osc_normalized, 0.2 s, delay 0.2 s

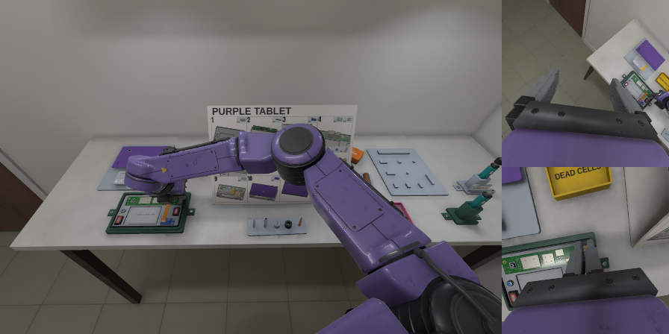R 605 -24 38, 33 -24 -91, -42 -90 8, 9. L 461 412 352, 62 16 -77, 24 -97 0, 94. Base. Head -26 46. Camera 123 -33 601, 63 -30 -72, -43 -90 0

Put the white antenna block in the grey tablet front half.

[-0.001, -0.002, 0.001, 0.000, 0.000, 0.000, 0.49, 0.000, 0.000, 0.000, 0.000, 0.000, 0.000, -1.00, 0.000, 0.000, 0.000, 0.000, 0.000]
